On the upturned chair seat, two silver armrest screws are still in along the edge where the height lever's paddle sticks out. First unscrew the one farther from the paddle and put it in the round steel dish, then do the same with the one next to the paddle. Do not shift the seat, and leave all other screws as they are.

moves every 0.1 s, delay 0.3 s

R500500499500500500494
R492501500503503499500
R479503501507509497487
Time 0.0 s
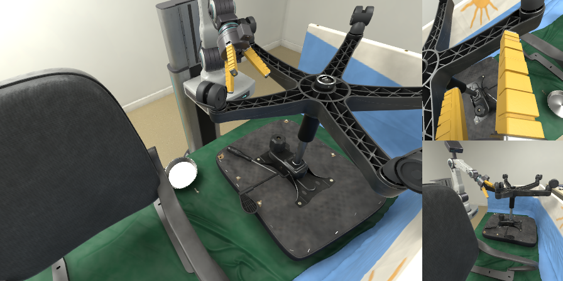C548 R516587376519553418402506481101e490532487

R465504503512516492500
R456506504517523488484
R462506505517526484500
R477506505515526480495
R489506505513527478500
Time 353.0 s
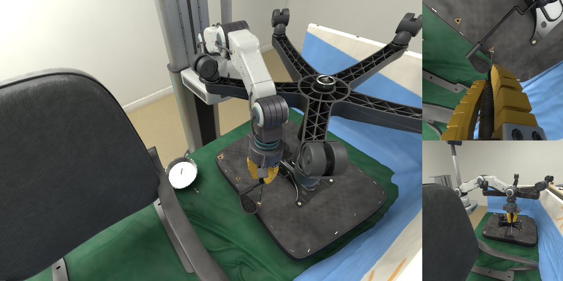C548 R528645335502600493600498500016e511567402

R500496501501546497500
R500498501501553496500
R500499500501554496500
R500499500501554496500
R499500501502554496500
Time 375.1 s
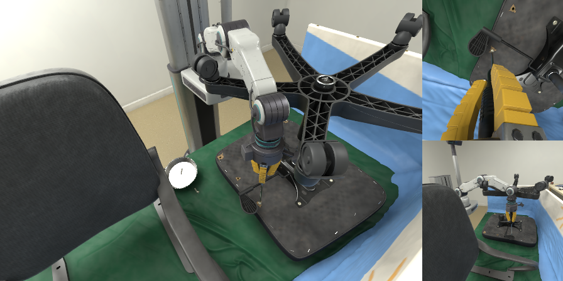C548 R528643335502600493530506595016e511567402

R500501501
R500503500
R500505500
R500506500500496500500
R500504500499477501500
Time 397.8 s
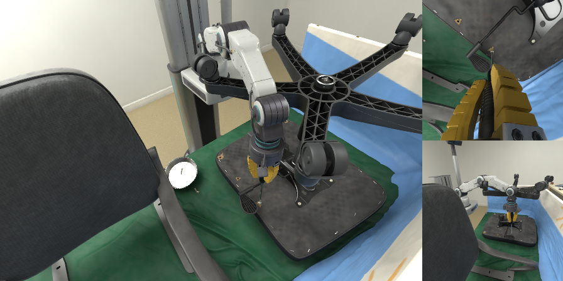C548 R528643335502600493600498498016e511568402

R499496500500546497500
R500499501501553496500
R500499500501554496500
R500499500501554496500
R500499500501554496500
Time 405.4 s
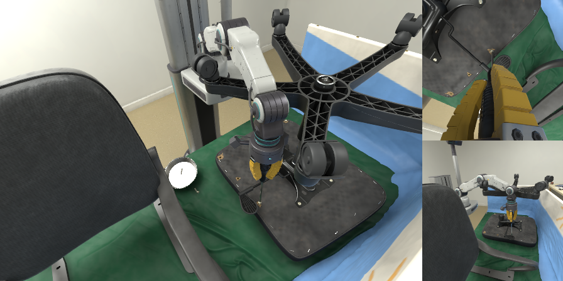C548 R528642335502600493500493400016e511566403

R500500500502555496500
R500500500501554496500
R500499500501554497500
R500499501501554497500
R500500501501554497500
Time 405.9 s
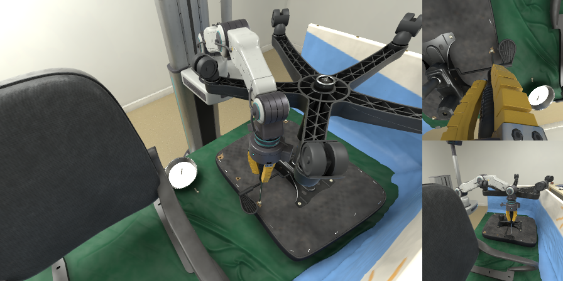C548 R528642335502600494410499457016e511567402

R500499500501554497500
R499499500501554497500
R499499500500555496500
R500499500500555496500
R500499501501554496500
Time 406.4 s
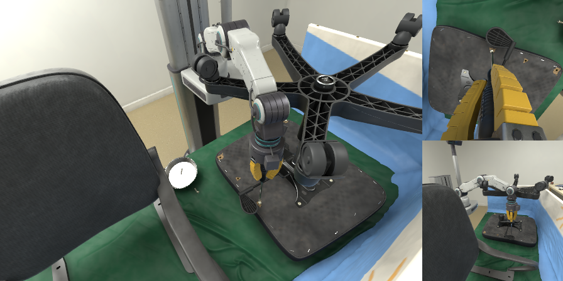C548 R528642335501600494416504554016e511567402

R500500501501554496500
R499500500501551497500
R499499500501532498500
hold
hold
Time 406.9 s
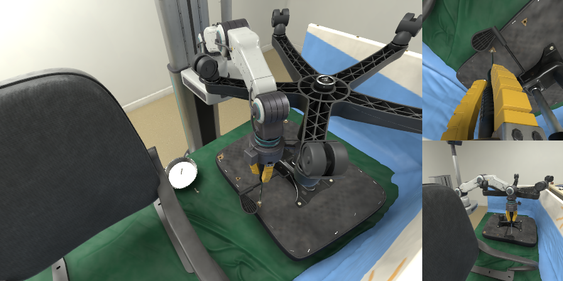C548 R528642335502600493503507600016e511566403

R500499501500500500500
hold
R500500500
hold
R501500499
hold
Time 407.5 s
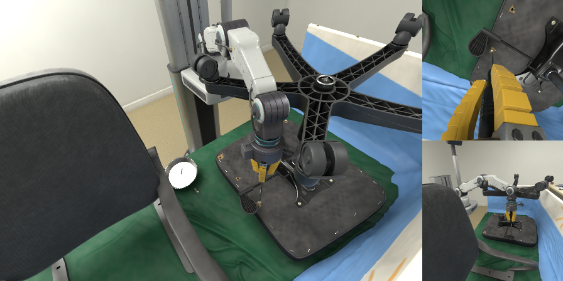C548 R528641335502600494531506595016e511566402

hold
hold
R499500501
R499502501
R499504500
R500505500500496500500
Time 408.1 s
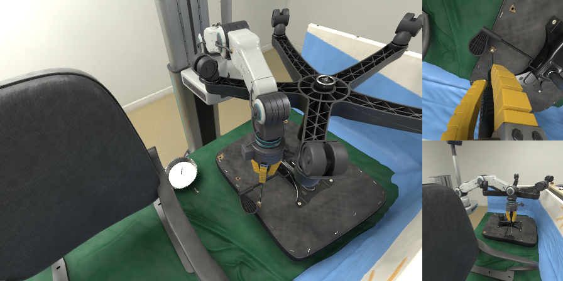C548 R528642335502600494530506595016e511567402

R500503500499477501500
R500502500499457503500
R500502500499447503500
R500502500499444504500
R499502500499443504500
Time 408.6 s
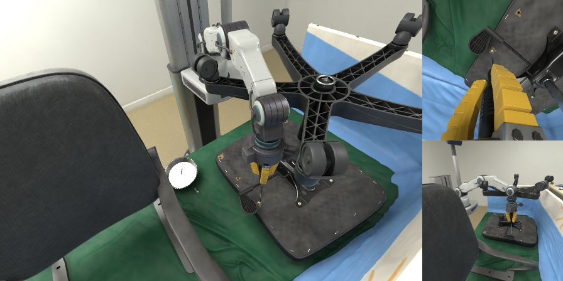C548 R528643335502600493508507599016e511568402

R499502500499444504500
R499502500499444504500
R499502500499443504500
R499502500499443504500
R499502500499444504500
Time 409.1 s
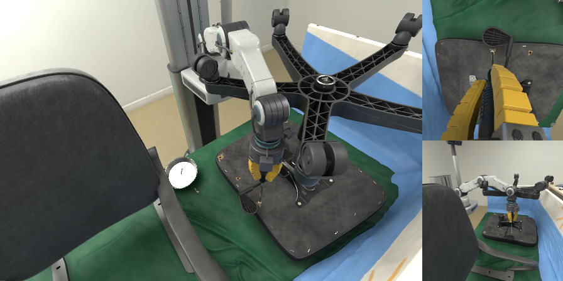C548 R528643335502600493419505558016e511568402

R499502500499444504500
R499502500499444504500
R499503500499444504500
R499503499499443504500
R499503499498443504500
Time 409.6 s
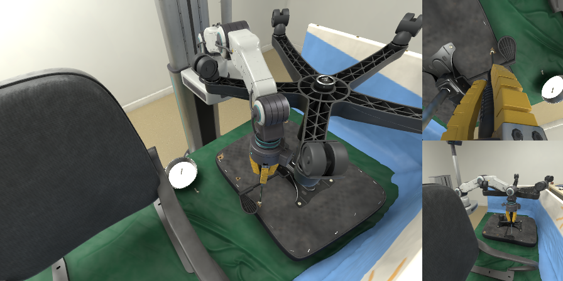C548 R528643335502600493405499468016e511568402

R499503500498444504500
R499503499498444504500
R499503499498444504500
R499503499498443504500
R500503499498443504500
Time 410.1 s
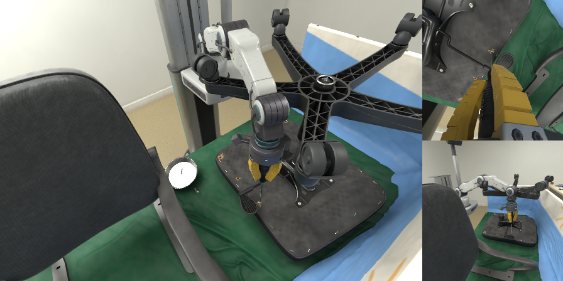C548 R528643335502600493490493401016e511567402

R500503498498444504500
R500503499498444504500
R500503499498444504500
R500503499499447504500
R500503499499466502500
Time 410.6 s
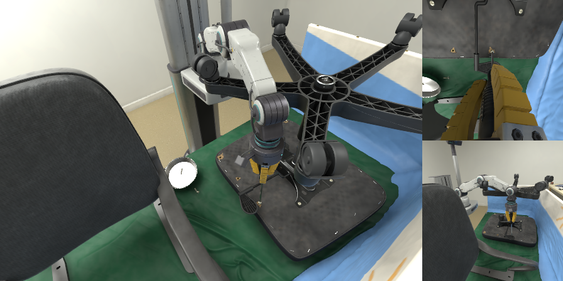C548 R528643335502600493581495442016e511567402

hold
hold
hold
R500498499500505500500
R500494500500513499500
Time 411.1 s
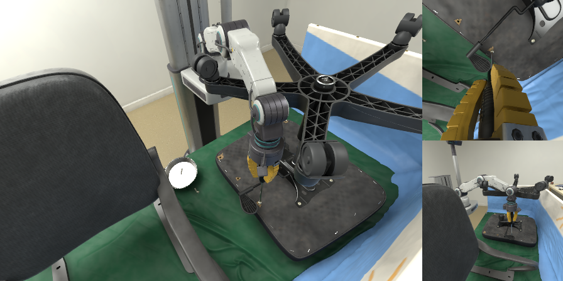C548 R528643335502600493600498498016e511567402

R500493500500530498500
R500496500500546497500
R500499500501553496500
R499500501501554496500
R499500501501554496500
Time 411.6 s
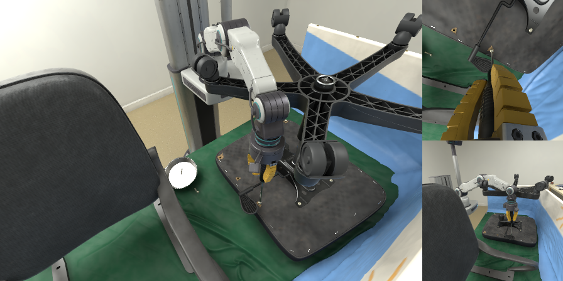C548 R528641335502600493594496466016e511566403

R499499500501554496500
R500499500502554496500
R500500500502554496500
R500500500501554496500
R500499501501554496500
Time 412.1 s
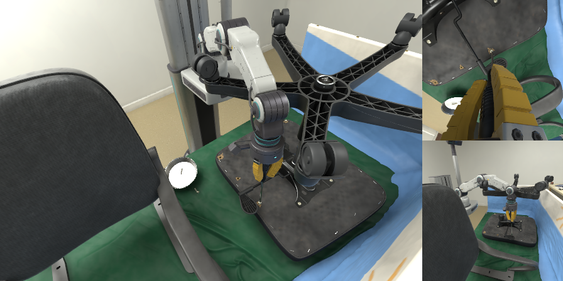C548 R528641335502600493520492402016e511566403

R500499501502554496500
R500499501502554496500
R499500500501554496500
R499499500501554496500
R499499500502555496500
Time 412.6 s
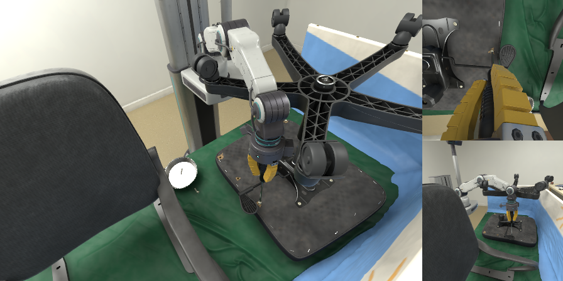C548 R528641335502600493427497431016e511566402

R500500500502555497500
R500500500501554497500
R500500501501554497500
R500499501500554497500
R500499501500554497500
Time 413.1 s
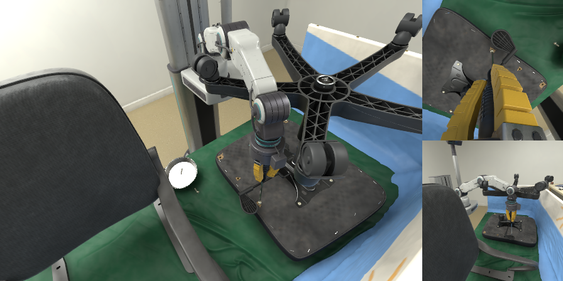C548 R528641335501600494404503526016e511567402

R500499500501554496500
R500499500501555496500
R499500500501555496500
R499499500500550497500
R499499500500531498500
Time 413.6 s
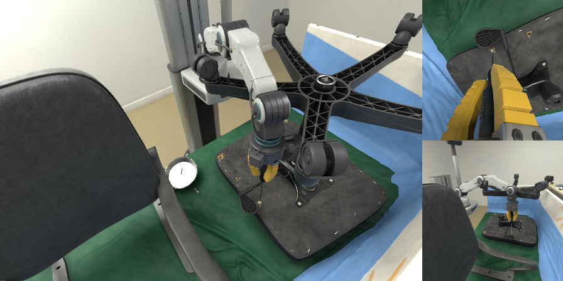C548 R528641335502600494472506596016e511567402

R500499501500512499500
hold
hold
R499501500
R499503500
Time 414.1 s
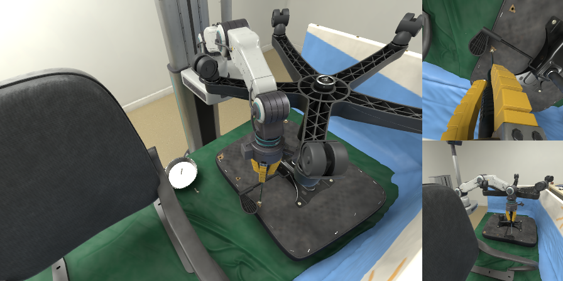C548 R528641335502600493531506595016e511566402

R500505500
R500505500500496500500
R500504500500477502500
R499503500500456503500
R499503500499446504500
R499503501499444504500
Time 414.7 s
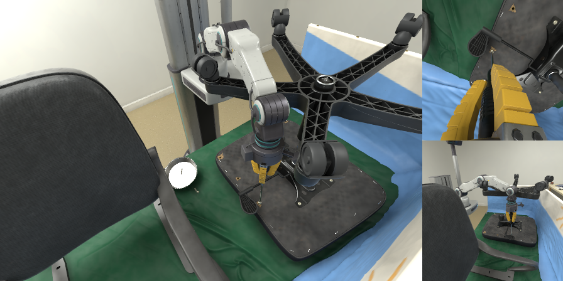C548 R528643335502600493529506596016e511567402

R499503500499444504500
R499503500500444504500
R499503500499443504500
R499503500499443504500
R499503500499444504500
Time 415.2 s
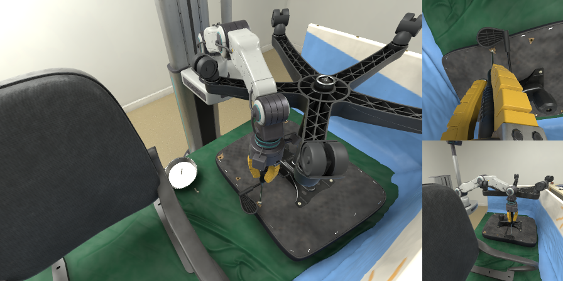C548 R528643335502600493440506580016e511567402

R499503500499444504500
R499503500499443504500
R499503500499443504500
R499503500499443504500
R499503500499443504500
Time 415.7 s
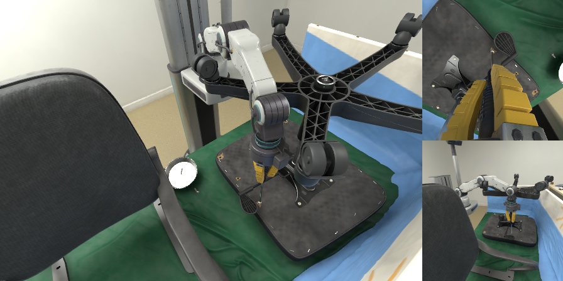C548 R528643335502600493401501489016e511567402

R499503499499444504500
R499503499498444504500
R499503500498443504500
R500503499498443504500
R500503499499444504500
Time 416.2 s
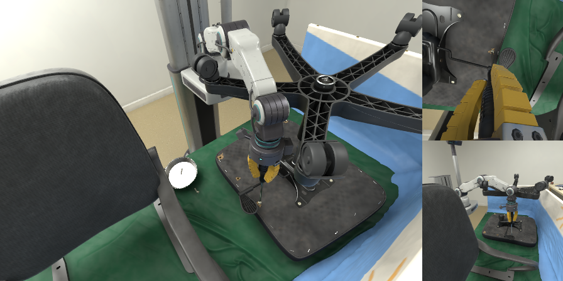C548 R528643335502600493451495413016e511567402

R500503499498444504500
R500503500498443504500
R500503499498443504500
R500503499499443504500
R500503499499447504500
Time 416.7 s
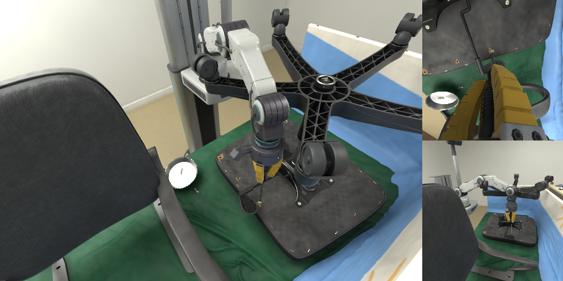C548 R528643335502600493559493419016e511567402

R500503500499467502500
R500503500499487501500
hold
hold
R500498500500505500500
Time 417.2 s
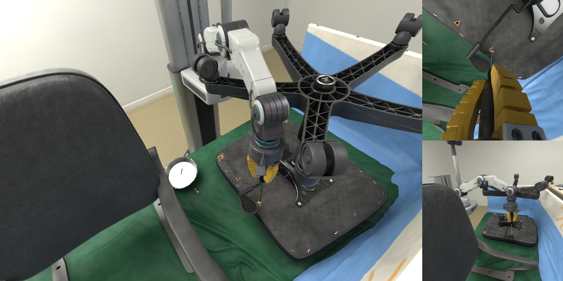C548 R528643335502600493600498496016e511567402

R500494500500514499500
R500494500500530498500
R500497500501545497500
R500499500501553496500
R500499500501554496500
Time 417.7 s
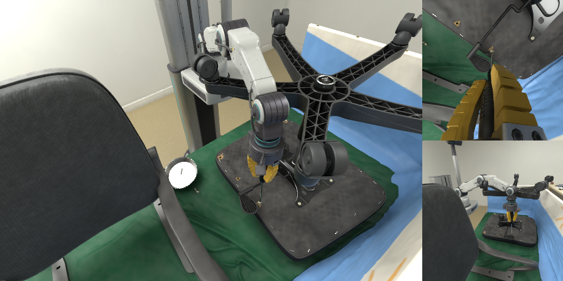C548 R528642335502600493599498489016e511566403

R499499501501554496500
R499500501501554496500
R499500500501554496500
R500499500502554496500
R500499500502554496500
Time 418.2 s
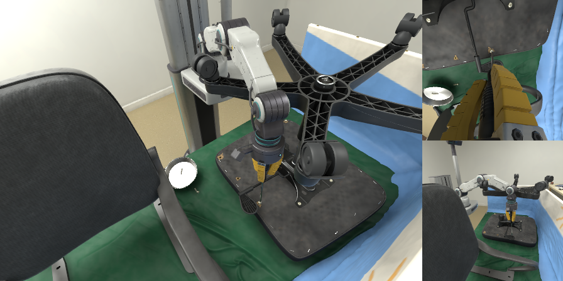C548 R528641335502600493549493413016e511566403

R500500500501554496500
R499500501501555496500
R499499501502555496500
R500499500502554496500
R500500500501554497500
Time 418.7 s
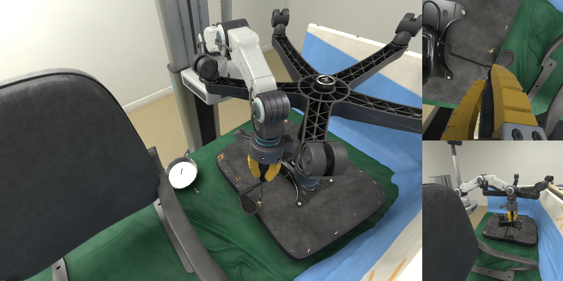C548 R528641335502600493452495413016e511566402

R500499500501554497500
R500499501501554497500
R500500501501554497500
R500500500501555497500
R500499500501555497500
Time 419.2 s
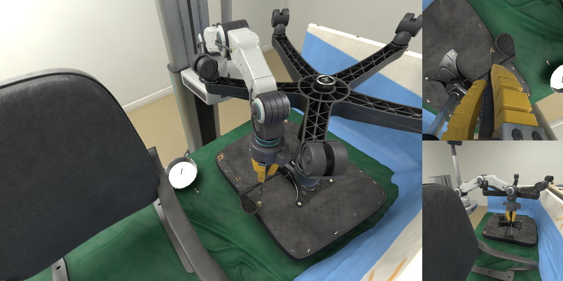C548 R528641335501600494400501496016e511567402

R499499500501554497500
R499499501500554497500
R499500501500554496500
R500499500500554496500
R500499500501551497500
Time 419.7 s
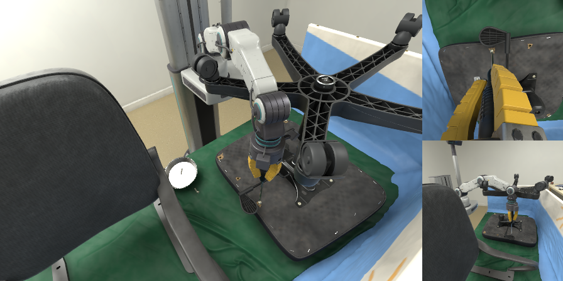C548 R528641335501600494445506583016e511567402

R500499500501532498500
hold
R500499500500502500500
hold
hold
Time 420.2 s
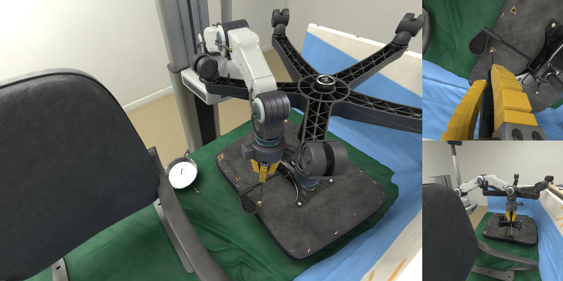C548 R528641335502600494529506595016e511567402

R499501501
R499503500
R500505499
R500506500500496500500
R499504500499477501500
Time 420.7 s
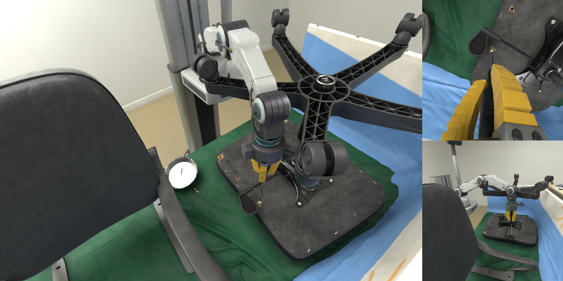C548 R528641335501600494531505595016e511567402

R499503501499456503500
R499503500499446504500
R499503500500444504500
R499503500500444504500
R499503500499444504500
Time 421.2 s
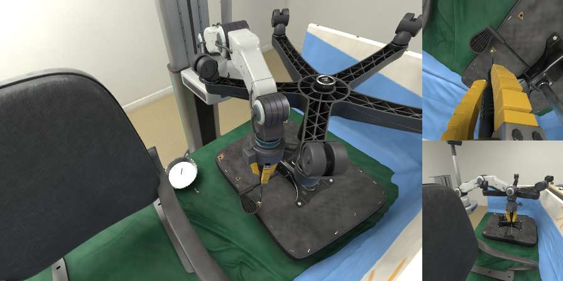C548 R528643335502600493498507600016e511567402

R499503500499443504500
R499503500499443504500
R499503500499443504500
R499503500499443504500
R499503500499444504500
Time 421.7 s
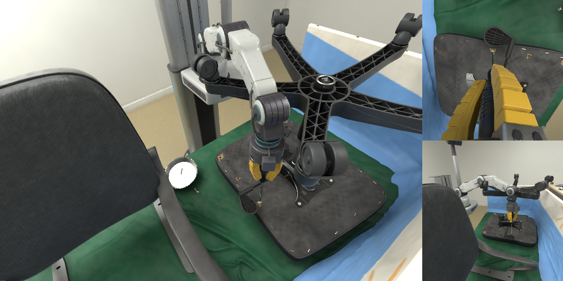C548 R528643335502600494413505549016e511568402

R499503499499444504500
R499503499498443504500
R499503500498443504500
R499503499498443504500
R499503499498443504500
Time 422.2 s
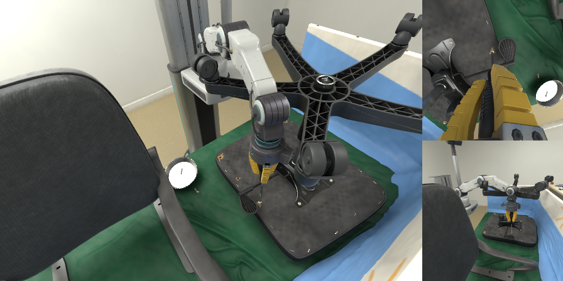C548 R528643335502600494413498450016e511568402

R499503499498444504500
R500503499498444504500
R500503499498443504500
R500503499498443504500
R500503499498443504500
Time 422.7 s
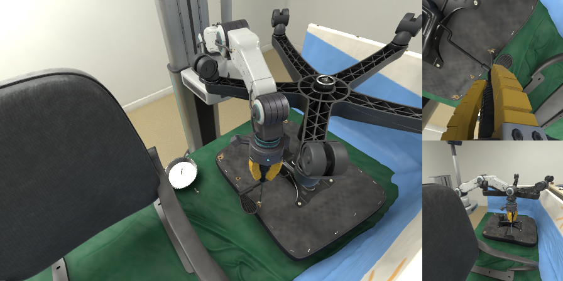C548 R528643335502600493500493400016e511567402

R500503499498443504500
R500503499498443504500
R500503499499447504500
R500503499499467502500
R500504499499487501500
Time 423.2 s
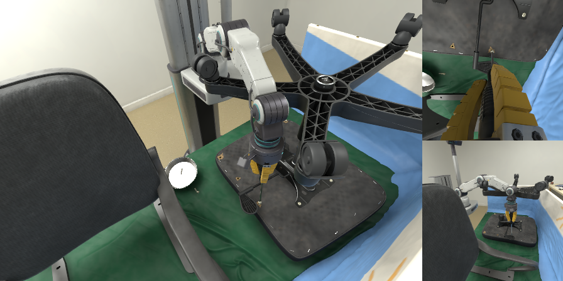C548 R528643335502600493587495450016e511567402

hold
hold
R500499500500505500500
R500495500500514499500
R500494500500530498500
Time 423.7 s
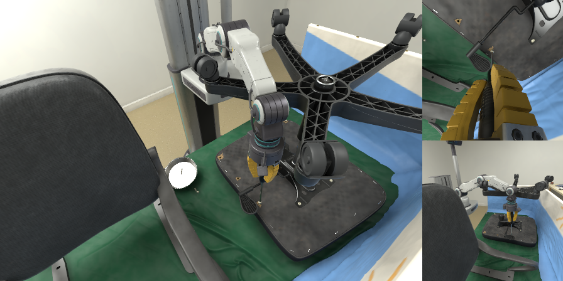C548 R528642335502600493600498498016e511567402

R500496500500545496500
R500499501501552496500
R500499500501554496500
R499500500501554496500
R499500500501554496500
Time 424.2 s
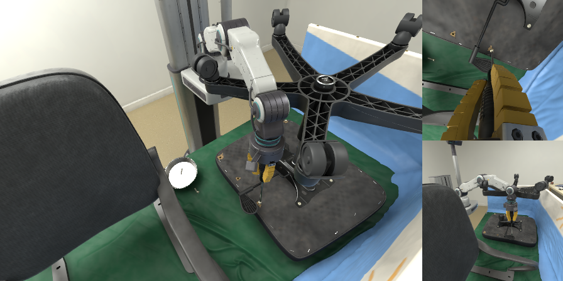C548 R528641335502600493594496466016e511566403

R499499500502555496500
R500499501502555496500
R500500501501554496500
R500499501501554496500
R500499500502554496500
